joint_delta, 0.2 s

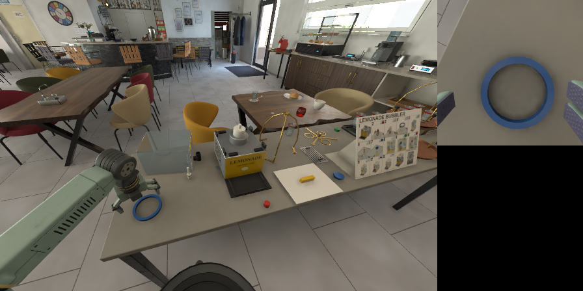R joints -95 90 83 126 97 90 -62, 598 237 59, 18 12 -98, 53 -85 -1, 120. Torso joints 599. Base. Camera 241 -14 580, 77 -13 -62, -16 -99 0

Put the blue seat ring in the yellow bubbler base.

R502497506504506498494500 B500500500
